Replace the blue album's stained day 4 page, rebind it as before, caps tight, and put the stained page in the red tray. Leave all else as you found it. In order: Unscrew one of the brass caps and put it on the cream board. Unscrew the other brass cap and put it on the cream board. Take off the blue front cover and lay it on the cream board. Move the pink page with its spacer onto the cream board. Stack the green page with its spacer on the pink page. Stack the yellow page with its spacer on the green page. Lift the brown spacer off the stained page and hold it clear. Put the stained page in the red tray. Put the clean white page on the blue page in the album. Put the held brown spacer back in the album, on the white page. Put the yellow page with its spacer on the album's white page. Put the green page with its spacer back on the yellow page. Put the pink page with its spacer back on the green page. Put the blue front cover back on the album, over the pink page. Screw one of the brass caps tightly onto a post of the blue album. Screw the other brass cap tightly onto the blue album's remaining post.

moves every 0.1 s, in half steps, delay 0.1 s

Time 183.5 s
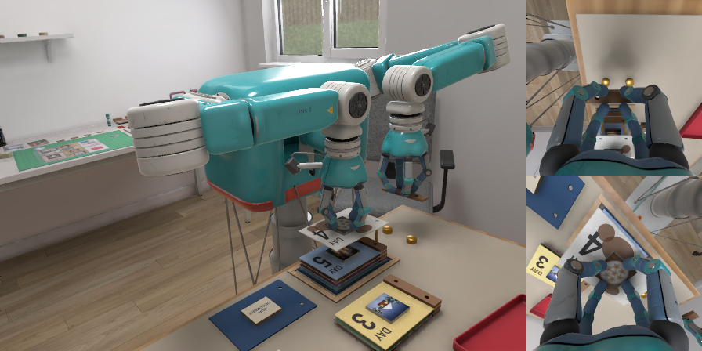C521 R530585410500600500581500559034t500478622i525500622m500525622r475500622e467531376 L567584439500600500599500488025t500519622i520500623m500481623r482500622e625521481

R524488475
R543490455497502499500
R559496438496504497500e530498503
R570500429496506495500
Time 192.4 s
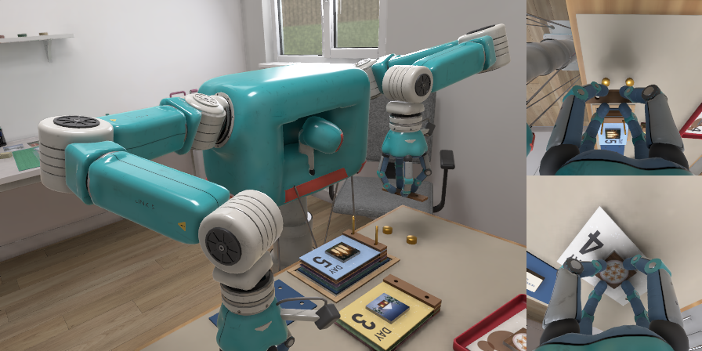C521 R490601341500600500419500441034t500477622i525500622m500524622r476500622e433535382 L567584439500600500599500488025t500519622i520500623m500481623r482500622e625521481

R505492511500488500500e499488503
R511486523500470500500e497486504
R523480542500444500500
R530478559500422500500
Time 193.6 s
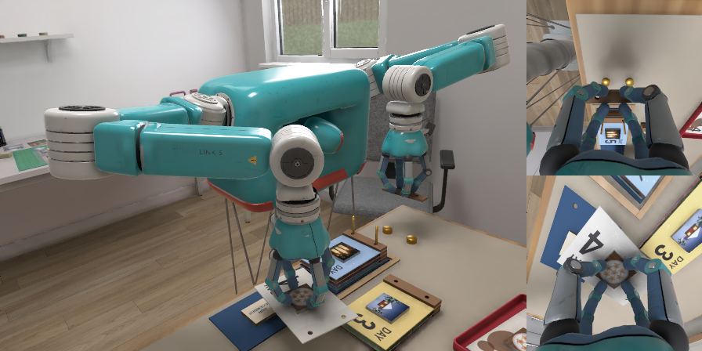C521 R508592373500600499554499416034t500477622i525500622m500524622r476500622e438531380 L567584439500600500599500488025t500519622i520500623m500481623r482500622e625521481

R539480572501404502500
R539480572502402499500
R539478572502402499500e553498490
R537478573501404502500e560492491
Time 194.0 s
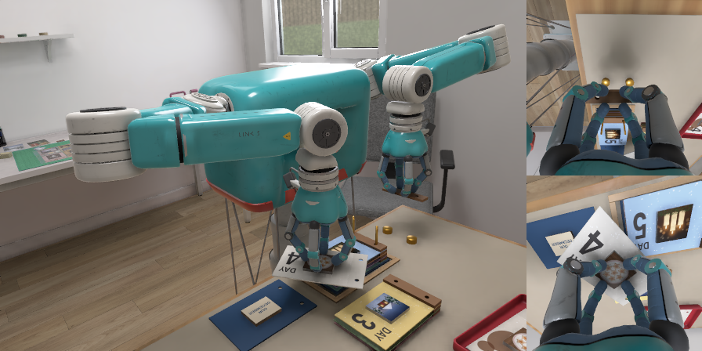C521 R518588389500600499597500476034t500477622i525500622m500524622r476500622e447532377 L567584439500600500599500488025t500519622i520500623m500481623r482500622e625521481

R537480573500406500500
R534486566500414500500
R525496548500436500500
R517502532500460500500
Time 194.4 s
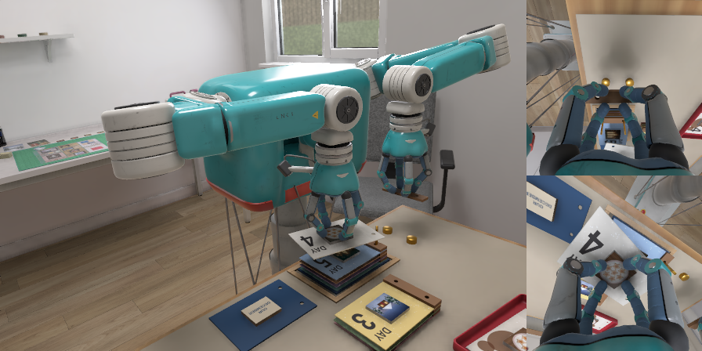C521 R526584404500600499589500545034t500477622i525500622m500524622r476500622e461531376 L567584439500600500599500488025t500519622i520500623m500481623r482500622e625521481

R507502514500480500500
hold
R498498501
hold
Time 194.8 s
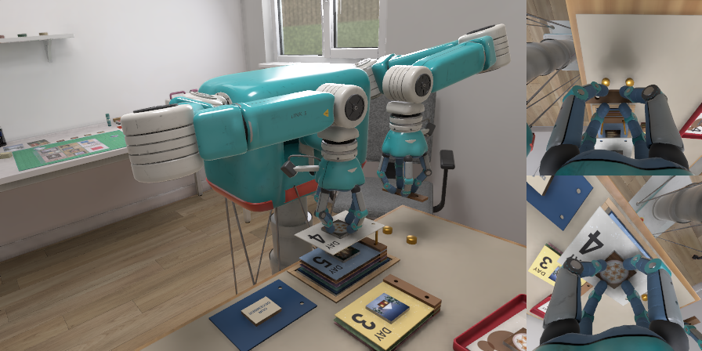C521 R528585408500600499579501561034t500477622i525500622m500524622r476500622e465532376 L567584439500600500599500488025t500519622i520500623m500481623r482500622e625521481

R502498504
R509500509
R513502514
R510506511
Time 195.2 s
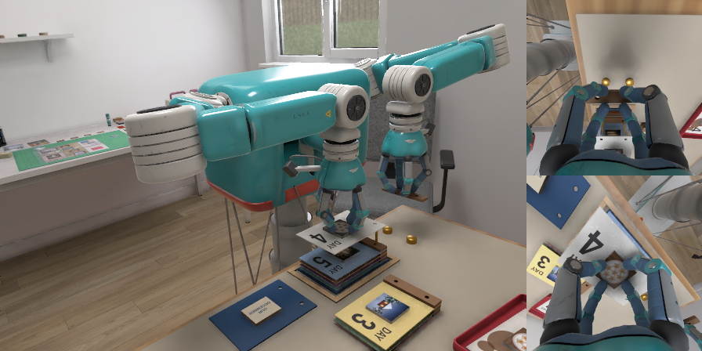C521 R530586409500600499579500561034t500477622i525500622m500524622r476500622e466533376 L567584439500600500599500488025t500519622i520500623m500481623r482500622e625521481

R504508505
R499508503
R499504503
R499502503499500498500
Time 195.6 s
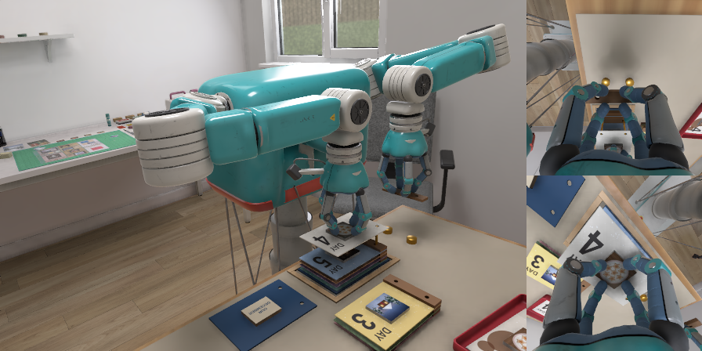C521 R531588410500600499579500561034t500477622i525500622m500524622r476500622e468534375 L567584439500600500599500488025t500519622i520500623m500481623r482500622e625521481

R501500502
R500498500
R499498498
hold
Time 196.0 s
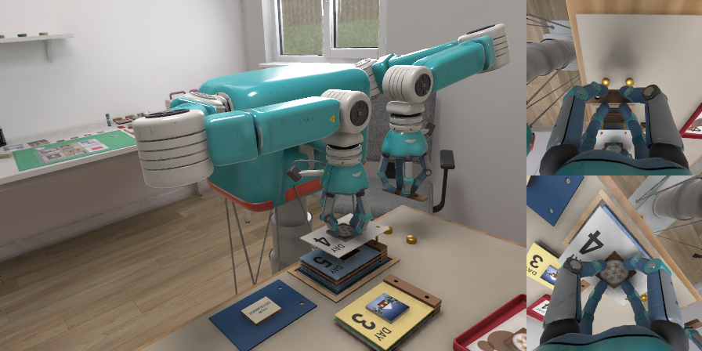C521 R531588410501600499579500561034t500477622i525500622m500524622r476500622e468534375 L567584439500600500599500488025t500519622i520500623m500481623r482500622e625521481

R496498500
R496498502
R497498504
hold
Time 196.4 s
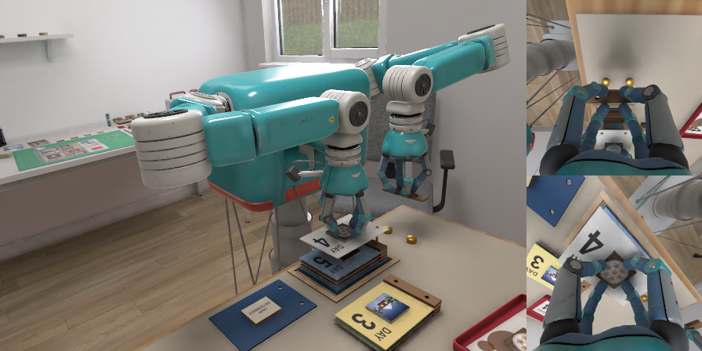C521 R531588410501600499579500561034t500477622i525500622m500524622r476500622e468534375 L567584439500600500599500488025t500519622i520500623m500481623r482500622e625521481

R500498504
R501500502
R500500500
R498502501
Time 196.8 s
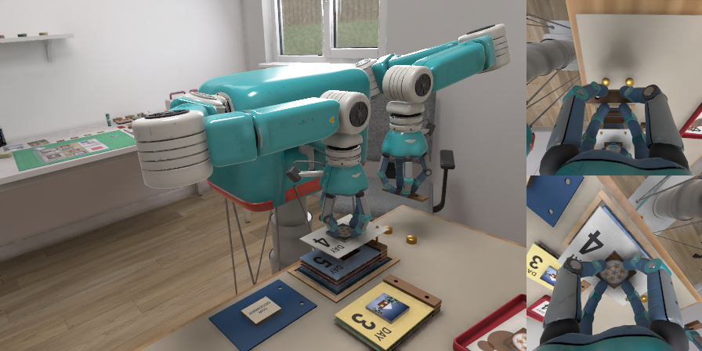C521 R531588410501600499579500561034t500477622i525500622m500524622r476500622e468535375 L567584439500600500599500488025t500519622i520500623m500481623r482500622e625521481

R498504501
R498504501
R501504502
R501502502
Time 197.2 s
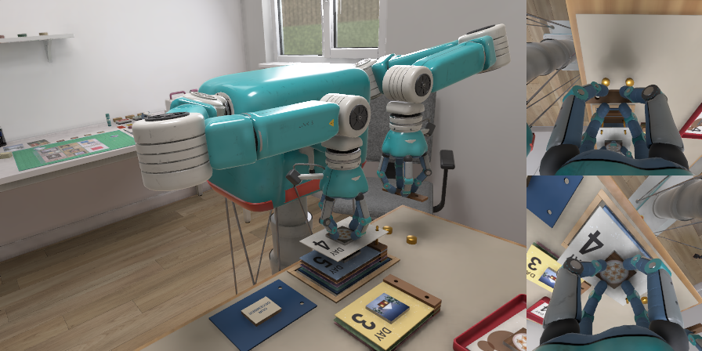C521 R531590410501600499579500561034t500477622i525500622m500524622r476500622e468535375 L567584439500600500599500488025t500519622i520500623m500481623r482500622e625521481

hold
R498498501
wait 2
R498506501
R498514501
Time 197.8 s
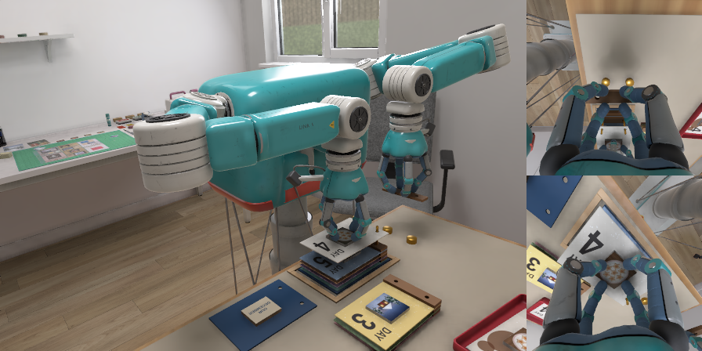C521 R531590410501600499579500561034t500477622i525500622m500524622r476500622e468536375 L567584439500600500599500488025t500519622i520500623m500481623r482500622e625521481

R499520503
R501522502
R499516503
R498510501
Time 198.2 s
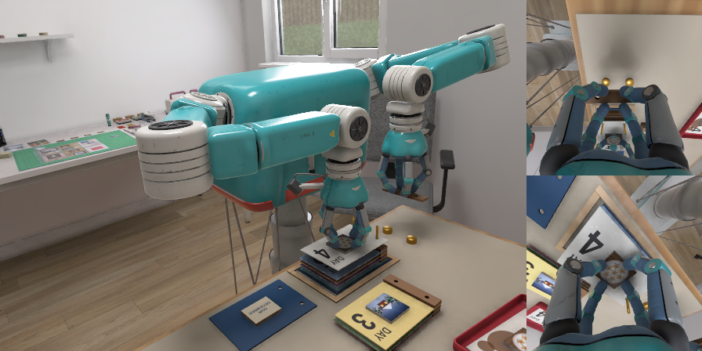C521 R531595410501600499579500561034t500477622i525500622m500524622r476500622e468538375 L567584439500600500599500488025t500519622i520500623m500481623r482500622e625521481

hold
hold
hold
R499498503t500501499i495500498m500495498r506500498 L501496502
Rt500491501i505500500m500505500r495500500
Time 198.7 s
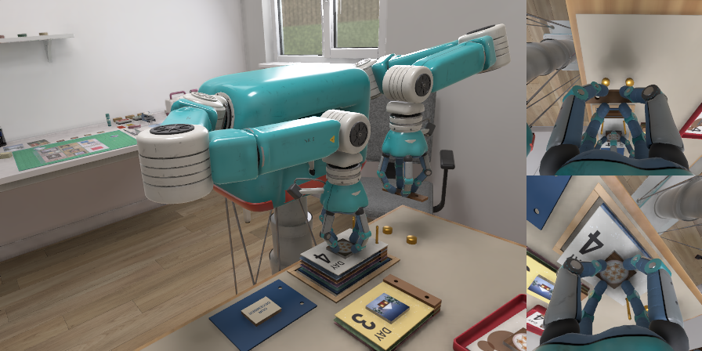C521 R531597410501600499579500561034t500477622i525500622m500524622r476500622e468539375 L567584439500600500599500488025t500519622i520500623m500481623r482500622e625521481

R498496501t500480501i517500501m500518501r482500501 L498496501
R498490501t500478501i521500501m500523501r478500501 L498496501
R497476499t500485501i517500501m500518501
R491462495500496500500
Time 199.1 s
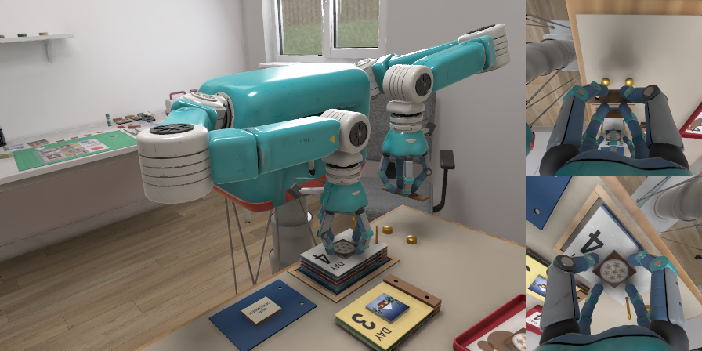C521 R531596410501600499579500561063t500460623i537500623m500537623r463500623e468539375 L567584439500600500599500488025t500519622i520500623m500481623r482500622e625521481

R472452478500482500500
R448452461501468502500t500499500
R428466446501458502500
R419484437500452500500 L496498500
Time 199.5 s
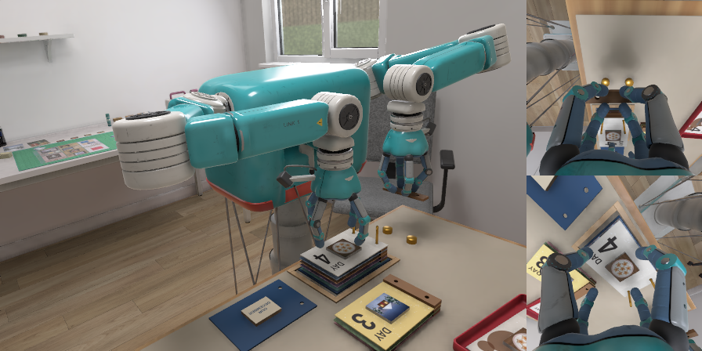C521 R525587405500600499571500571079t500454623i546500623m500546623r454500623e459534376 L567584439500600500599500488025t500519622i520500623m500481623r482500622e625521481

R417492433500450500500 L485498492
R415492434501448502500e395478535 L469498482
R416492436501448502500 L445498464
R423492441499452503500 L425498449
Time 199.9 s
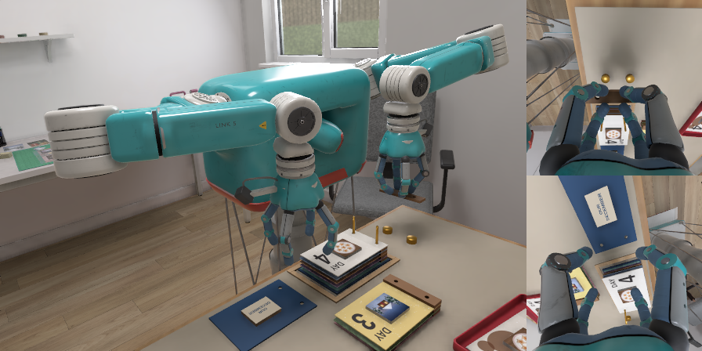C521 R506585391500600500540500592080t500453623i546500623m500546623r454500623e435530381 L564584436500600500599500488025t500519622i520500623m500481623r482500622e622521479

R441494455498464501500 L417500442499502498500
R462496472500478500500 L421502447
R483496488500488500500 L442508461
R496496497 L465512477
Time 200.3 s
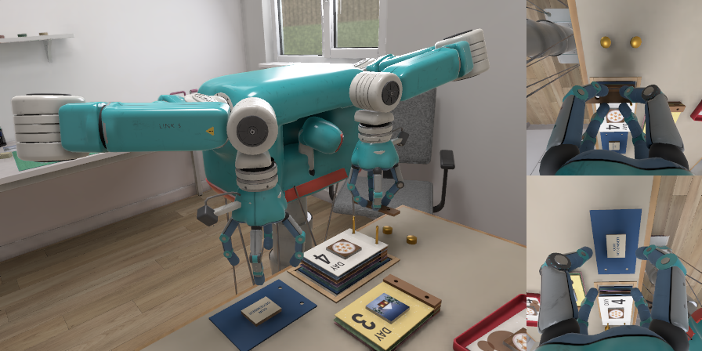C521 R493584381500600500514500599080t500453623i546500623m500546623r454500623e422527389 L547584425501600500599499487025t500519622i520500623m500481623r482500622e604522467

L484508490
hold
hold
hold
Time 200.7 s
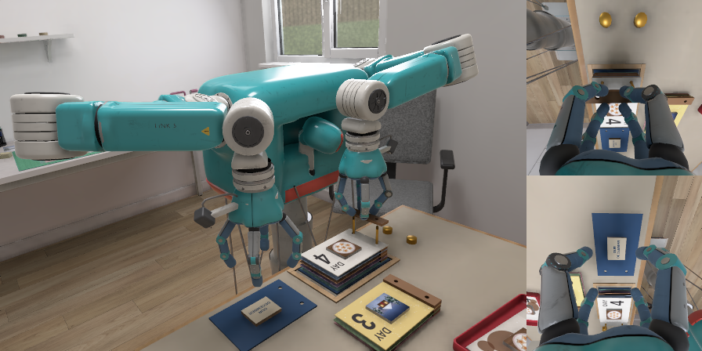C521 R493584381500600500512500599080t500453623i546500623m500546623r454500623e422527389 L542586421501600500599499487025t500519622i520500623m500481623r482500622e599524465

L502500499
L502504499
L500506500
L498506501
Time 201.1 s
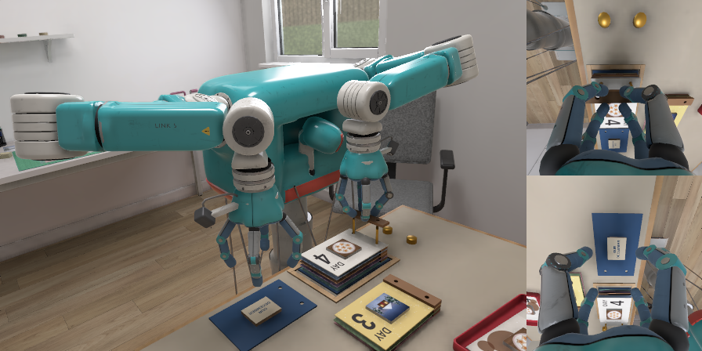C521 R493584381500600500512500599080t500453623i546500623m500546623r454500623e422527389 L543587421501600500599499487025t500519622i520500623m500481623r482500622e599524465

hold
L501500502
hold
L501498502
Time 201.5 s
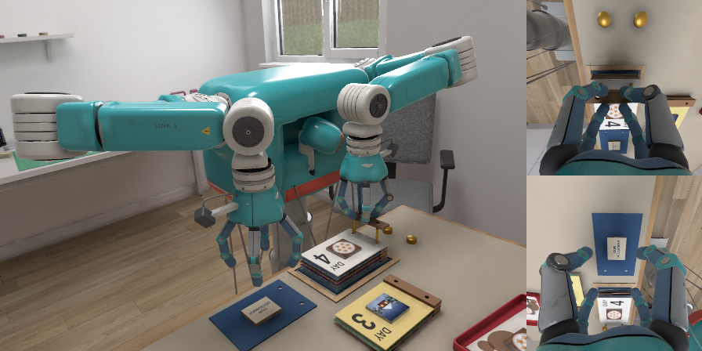C521 R493584381500600500512500599080t500453623i546500623m500546623r454500623e422527389 L543588421501600500599499487025t500519622i520500623m500481623r482500622e599525465

L500498500
hold
L497498499
hold
L498498501
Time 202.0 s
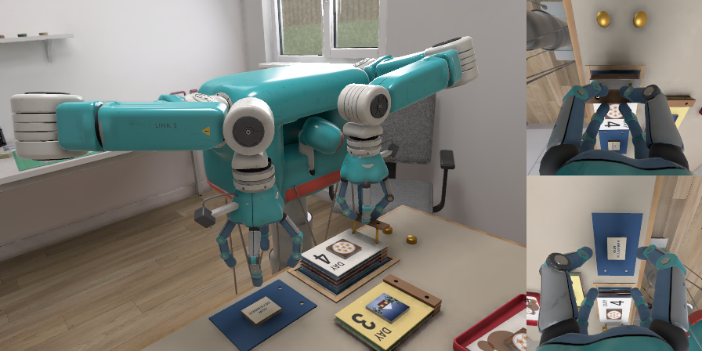C521 R493584381500600500512500599080t500453623i546500623m500546623r454500623e422527389 L543588421501600500599499487025t500519622i520500623m500481623r482500622e599525465

L497500504
hold
L500500504
L503500501
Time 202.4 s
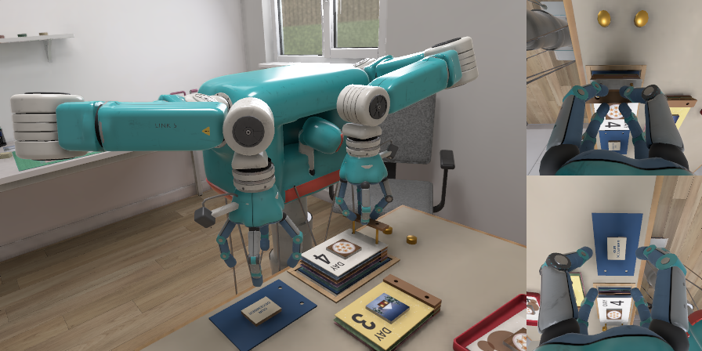C521 R493584381500600500512500599080t500453623i546500623m500546623r454500623e422527389 L543589421501600500599499487025t500519622i520500623m500481623r482500622e599525465

hold
hold
L500498500
L499500498
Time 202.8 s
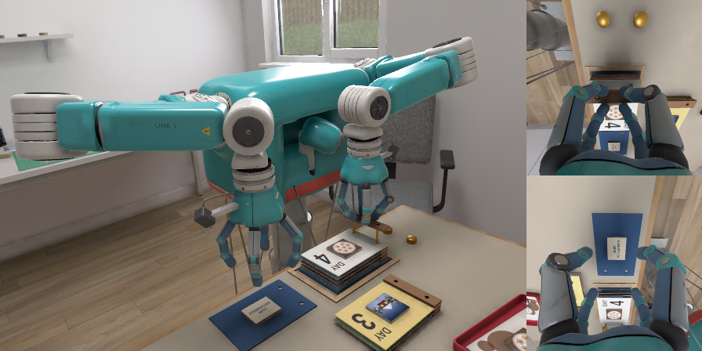C521 R493584381500600500512500599080t500453623i546500623m500546623r454500623e422527389 L543589421501600500599499487025t500519622i520500623m500481623r482500622e599526465

L497500499
L496500502
L499500503
L500502504
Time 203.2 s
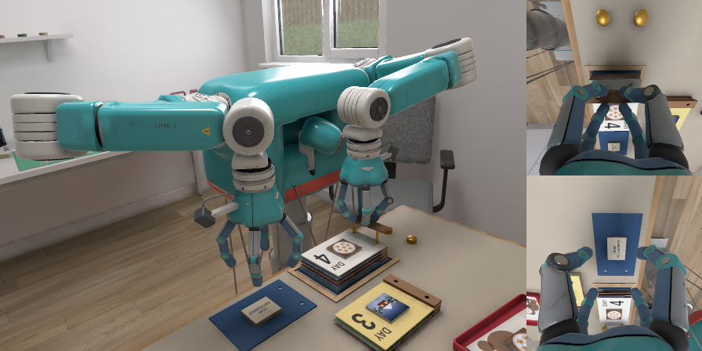C521 R493584381500600500512500599080t500453623i546500623m500546623r454500623e422527389 L543590421501600500599499487025t500519622i520500623m500481623r482500622e599526465

L501504502
hold
L498500501
hold
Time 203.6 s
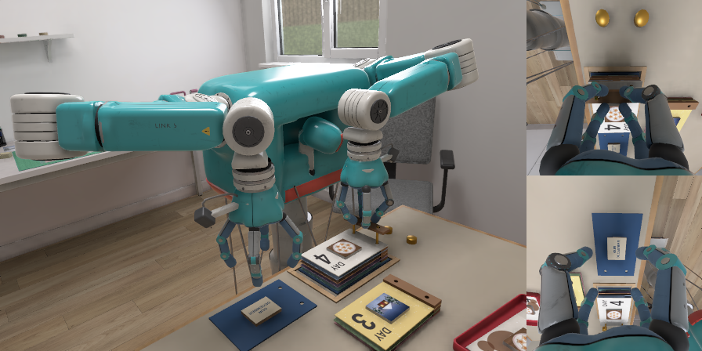C521 R493584381500600500512500599080t500453623i546500623m500546623r454500623e422527389 L543591421501600500599499487025t500519622i520500623m500481623r482500622e599526465

hold
L501506502
L501514502
L499518503
L498520501
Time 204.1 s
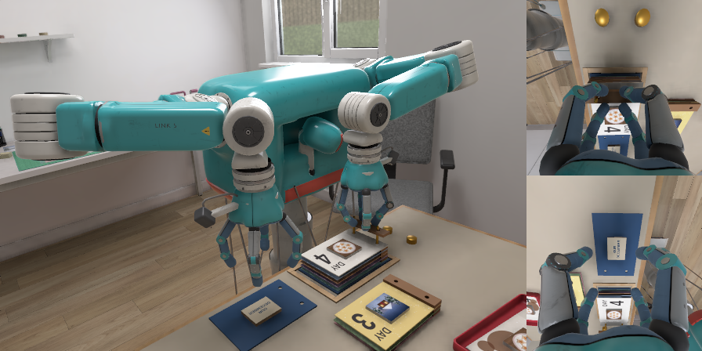C521 R493584381500600500512500599080t500453623i546500623m500546623r454500623e422527389 L543593421501600500599499487025t500519622i520500623m500481623r482500622e599527464

L498520501
L500516500
L501508502
hold
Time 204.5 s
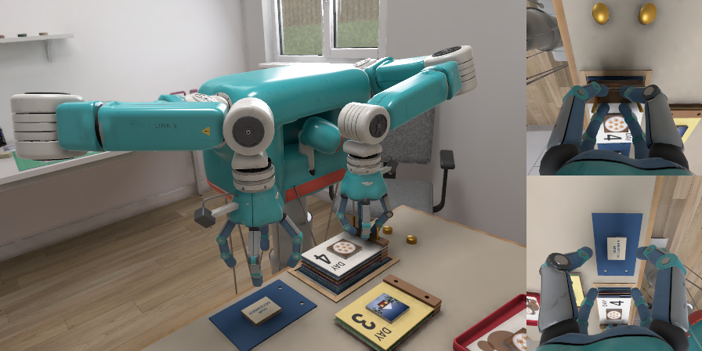C521 R493584381500600500512500599080t500453623i546500623m500546623r454500623e422527389 L543597421501600500599499487025t500519622i520500623m500481623r482500622e599530464

hold
L498498501
R501498502500502500500t500504500i496500500m500496500r504500500 Li488500495r509500496
R513500500500506500500t500512500i488500500m500488500r511500500 Lt500501500i497500498m500503498r501500499
R530504497500514500500t500503500i495500500m500495500r505500500 L498496501t500516502i513500501m500486501r485500502
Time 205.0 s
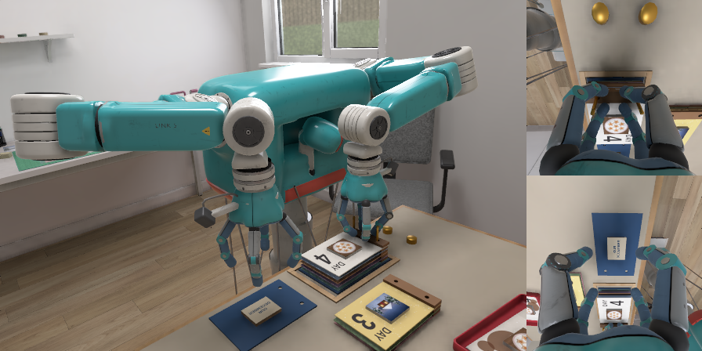C521 R493584381500600500513500599079t500454623i546500623m500546623r454500623e422527389 L543598421501600500599499487025t500519622i520500623m500481623r482500622e599530464

R554510492500526500500t500502500 L500494500t500526501i525500501m500474501r473500501
R575514491500538500500t500502500i498500500m500498500r502500500 L501488502t500524501i525500501m500473501r474500501
R588518489500544500500t500506499i493500499m500493499r506500499 L501478502m500482500
R594520488500546500500t500503500i497500500m500497500r503500500 L498466501
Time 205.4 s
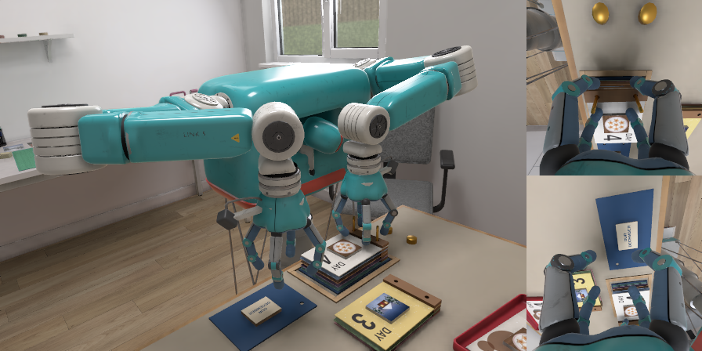C521 R504586379500600500531500595067t500460623i540500623m500540623r460500623e433531382 L543597421501600500599499487066t500541624i539500624m500462624r461500624e599530464

R597518489498546501500t500503500i497500500m500497500r503500500 L498450501
R595520490498548501500t500506499i492500499m500492499r508500499e594520479 L500442504r498500500
R591518490499546498500t500502500i497500500m500497500r502500500e588512489 L512458512
R582516490499542498500i501500500m500501500e578512496 L526480523
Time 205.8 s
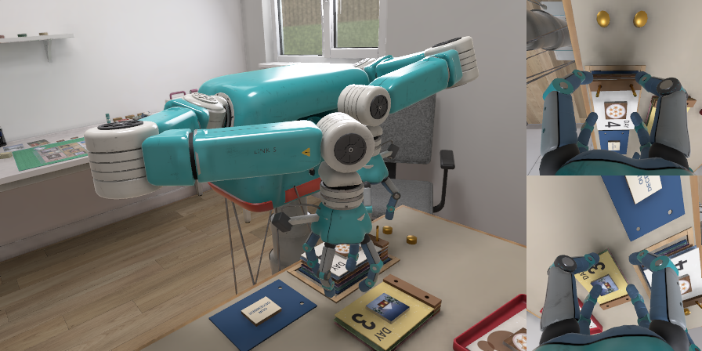C521 R525591375499600500562500578055t500465623i534500623m500534623r465500623e454537376 L543587421501600500599499487079t500546624i546500623m500454623r454500623e599524465

R561512493499532498500i503500501e562512499 L552490539
R539504497499518498500m500502500e536510501 L572492554
R518502500500508500500 L580494561501498502500
L577492559
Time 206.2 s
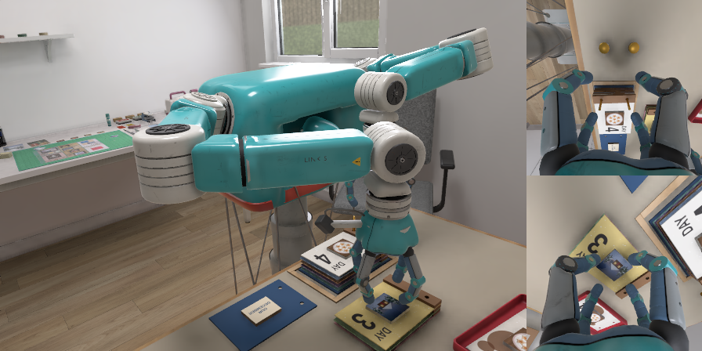C521 R539594373500600500579500561055t500466623i534500623m500534623r466500623e468540375 L554585429501600500599499487079t500546624i546500623m500453623r453500623e611522471

L557494546
L536496529
L516498515
L504498505
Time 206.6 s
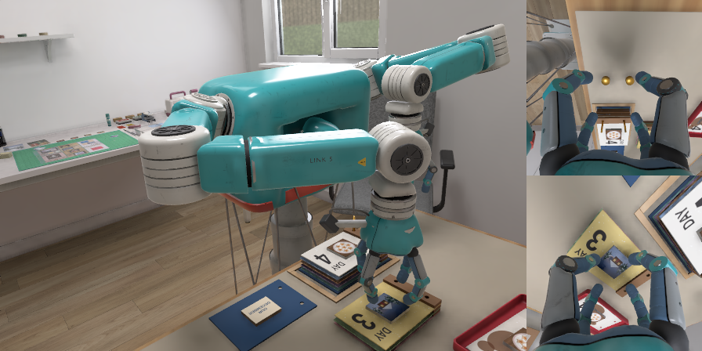C521 R540594373500600500580500560055t500466623i535500623m500534623r466500623e469540375 L567584439500600500599500488079t500546624i546500623m500453623r453500623e625521481

hold
hold
hold
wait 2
R501504502
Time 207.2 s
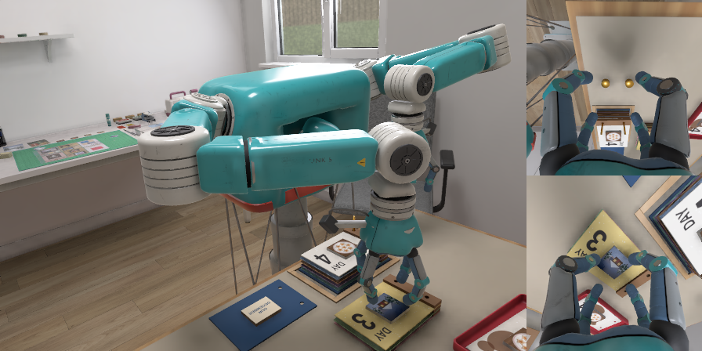C521 R540594373500600500580500560055t500466623i535500623m500534623r466500623e469540375 L568584439500600500599500488079t500546624i546500623m500453623r453500623e625521482

R504514503
R502526504
R499532503
R498526501
